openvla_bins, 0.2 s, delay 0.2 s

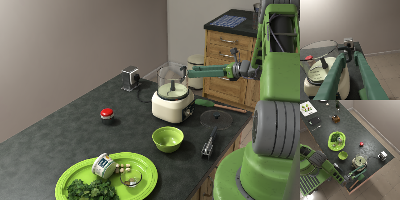R 218 -138 1436, -74 -2 67, 60 -45 66, 28. Camera 1733, -5 -85 -53

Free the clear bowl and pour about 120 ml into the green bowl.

121 128 134 128 128 128 51
